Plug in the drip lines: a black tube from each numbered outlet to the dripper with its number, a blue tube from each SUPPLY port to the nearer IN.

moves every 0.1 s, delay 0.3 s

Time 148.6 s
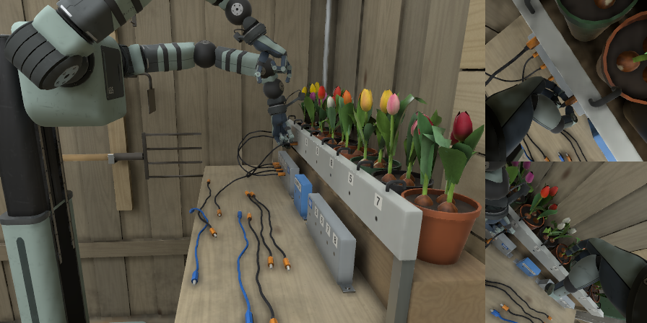C515 R522507490499600493600501504042t513502601i513576600m506537563r491534556e461444440 L541559528533565432514425435007t514475590i515446591m505464560r492466552e468483557

R494540464492501500500t501510499i501490500 L486490508
R497541464492502500500t501509500i500495500 L485490509t499499500
R498542464492502500500t501501500i501495500 L480490508
R497541464493502500500 L471491506
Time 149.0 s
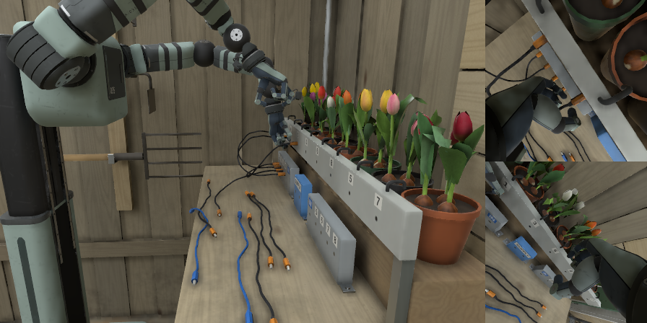C515 R521524475500598482600501502023t513514591i513564591m506537563r491534556e464445433 L537558530533565432513425435013t515479590i514442591m506463563r492466555e465482561

R496540464493502500500t500499500i500497500 L468492505
R496540464492502500500t500503500e514524495 L471494503
R497541464492501500500t500504500 L481496501
R498542463492501500500t500504498i501495498m500500499r500500499 L491498500
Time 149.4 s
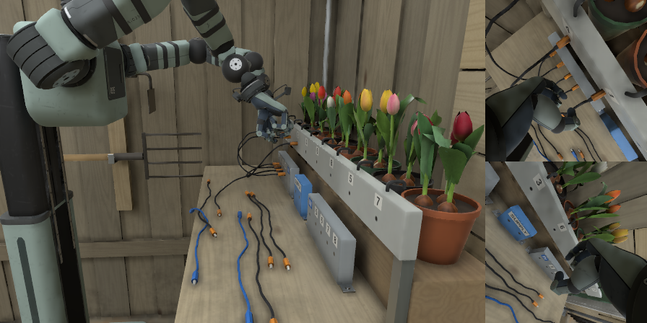C515 R520543459499596471600501499017t514518591i514558592m506537563r491534556e469452430 L527554534533565432513425435012t514478590i514443591m506463563r492466555e459479570

R498542463493502500500t500500499i500500499 L498499499
R497541464493502500500t500501500i500501500
R496540464493502500500t500500501
R496540464493501500500m500500501r500500501
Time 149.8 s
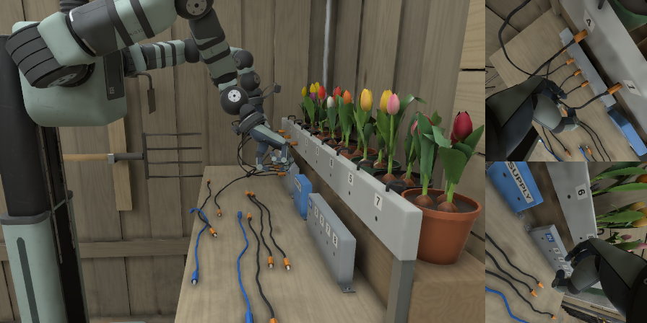C515 R519560443498591459600501497011t514522590i515555591m506537562r491534555e475462428 L521553535534565432513425435012t514478590i514443591m506463563r492466555e453478576

R497540463493501500500
R497538463492502500500
R497531467493502500500e504532494
R497522475495501500500
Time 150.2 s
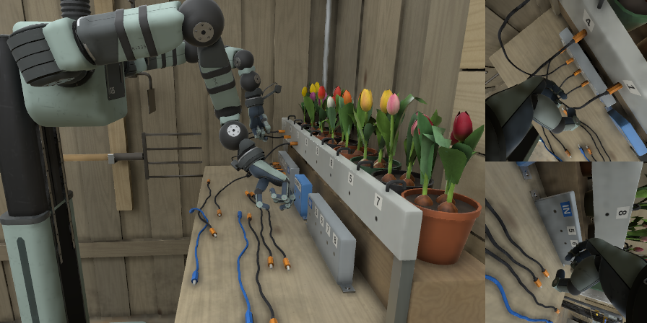C515 R517578428496587450600501494012t514522591i514557591m506537562r491534555e479475427 L521553535533565432513425435012t514478590i514443591m506463563r492466555e453478576

R498513484497501500500
R499505493
R499501497
hold
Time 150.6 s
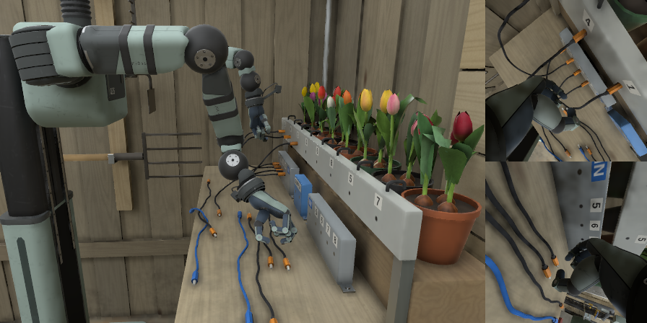C515 R517590415495581442600501492012t514522591i514557591m506537563r491534556e481487425 L521553535533565432513425435012t514478590i514443591m506463563r492466555e453478576

hold
hold
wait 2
R498498499
hold
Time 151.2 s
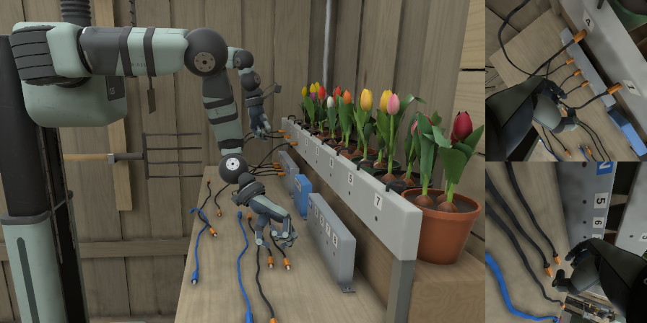C515 R517591414495581442600501492012t514522591i514557591m506537563r491534556e481489425 L521553535533565432513425435012t514478590i514443591m506463563r492466555e453478576

hold
hold
R495507496499497499500
R492515494499495499500
R493518495500496500500
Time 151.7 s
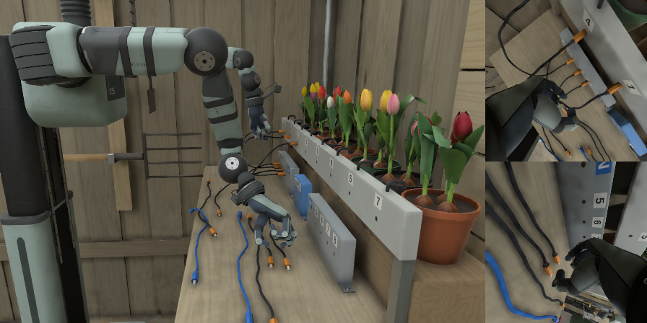C515 R516591414495581442600501492012t514522591i514557591m506537563r491534556e481489425 L521553535533565432513425435012t514478590i514443591m506463563r492466555e453478576

R496515497t500502500i500499501
R498510499t500505500i500496501
R498506499
R498506499i501495500
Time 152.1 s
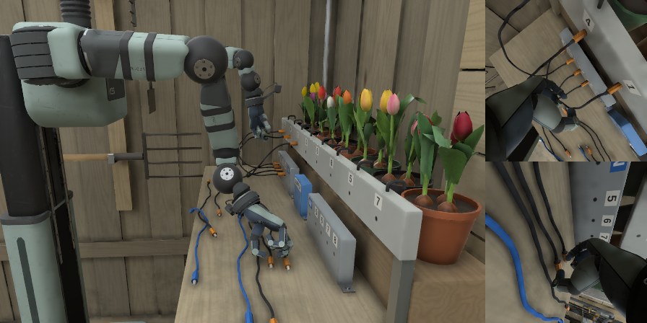C515 R514596412498581441600500497012t514522591i514557591m506537563r491534556e481492425 L521553535533565432513425435012t514478590i514443591m506463563r492466555e453478576

Ri501495500
Ri501495500
Rt500502499
Rt500502500i500496501
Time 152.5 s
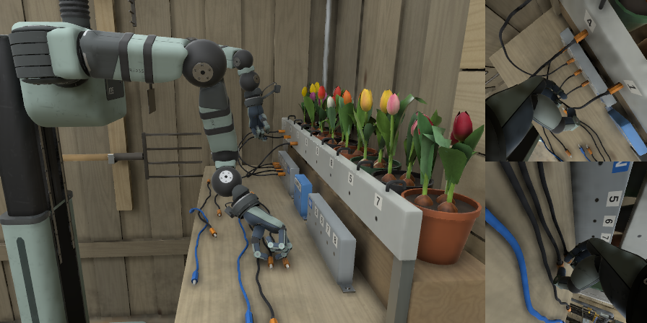C515 R515597413500581441600498497005t514527591i515553592m506537563r491534556e481494425 L520553535533565432513425435012t514478590i514443591m506463563r492466555e453478576

Rt500503500i500497501
Rt501500499i500499500
Rt501505496i501496497m500500498r500500498
Rt502510495i502491494m500500497
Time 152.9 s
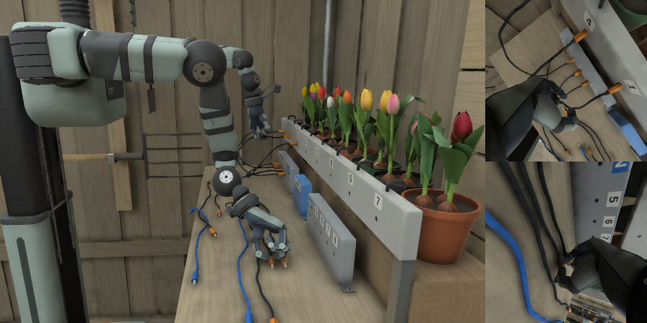C515 R515597413500581441600498497002t514528591i515548591m506537563r491534556e481494425 L521553535533565432513425435012t514478590i514443591m506463563r492466555e453478576

Rt502511495i502490494r500500497
Rt502512495m500500497
Rr500500498
Rt503515493i503487492m500500497r500500498
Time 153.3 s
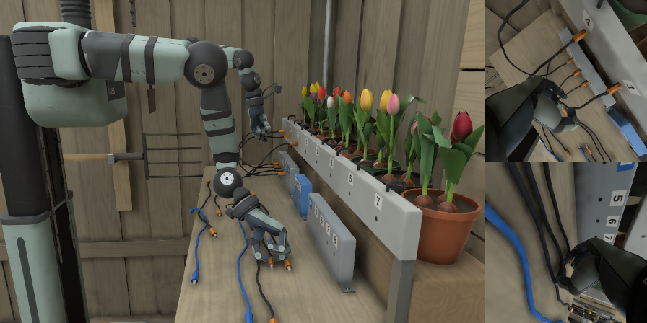C515 R515598412499581441600500497003t514527590i515548591m506537561r491534554e481495425 L521553535533565432513425435012t514478590i514443591m506463563r492466555e453478576

R498496499500499500500t504522486i505480485r500500498
R498491499500498500500t505526482i506477481m500500497r500500498
R499488499500494499500t505525483i506477481r500501498
R499487499501490499500t504522487i505480485m500500498r500501498
R498486499502485499500t502518490i503484489m500500498r500501498
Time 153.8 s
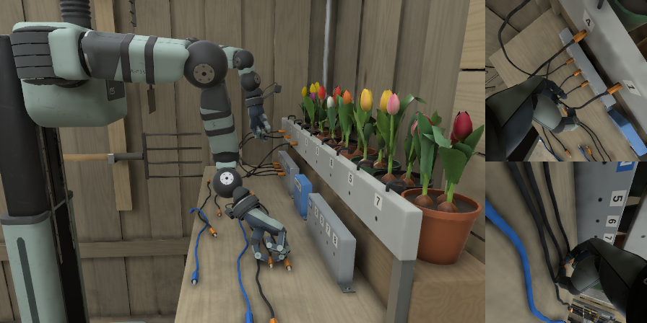C515 R514598412499581441600500498003t514527590i515548592m506537557r491534551e481494425 L521553535533565432513425435012t514478590i514443591m506463563r492466555e453478576

R497486499502482498500t501515492i503488492m500500498r500501498
R497487497502482498500t500515491m500501498r500501498
R499488496502482499500
R500488494502482500500
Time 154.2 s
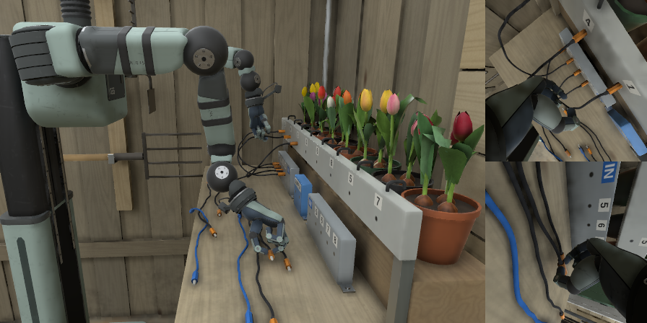C515 R515593412508582443599499512003t516527592i516547592m506537554r491535549e481487422 L521553535533565432513425435012t514478590i514443591m506463563r492466555e453478576

R500488492502482500500
R502488490502482499500t501516490i503487491r500501500
R503487489503482499500t501520487i504484488e498491503
R505487488503482499500i504483488e500499493
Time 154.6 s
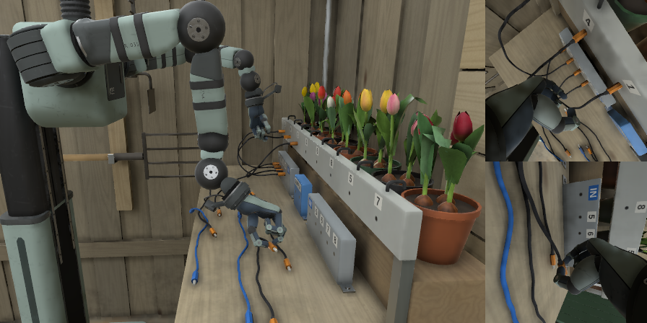C515 R515587411524583449592497538003t515527592i515548592m506538552r491536547e480477418 L521553535533565432513425435012t514478590i514443591m506463563r492466555e453478576

R507487486503482500500e501505486
R507488485503481500500t502523485i505481485e502510484
R507487486503481500500t502525483i505479483
R508489488503481500500t502525482
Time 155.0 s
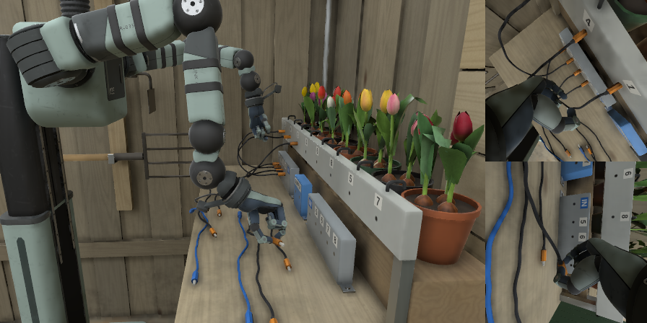C515 R517582407537584459579495561003t515527591i515548592m506538552r491537547e479472418 L521553535533565432513425435012t514478590i514443591m506463563r492466555e453478576

R509490489503481500500t501521486i504483487m500500499r500500499
R508492490503481500500t500517490i503486491
R508494491503481500500t500515491i502488492e497512474
R509496493503481500500e495512472
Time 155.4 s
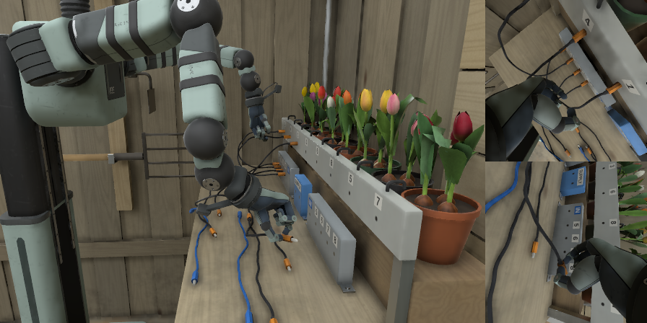C515 R521577401546585474559493580003t515527592i516547592m506538552r491537547e479475411 L521553534533565432513425435012t514478590i514443591m506463563r492466555e453478576

R510497495503481500500e493513470
R511499497502481501500t502512494i501489494m500500501r500500501e493517472
R511501498502482501500t500497502i498503503m500499508r500498507e492521474
R512502500502482501500t500500502i499500502m499499511r500497510e492527474
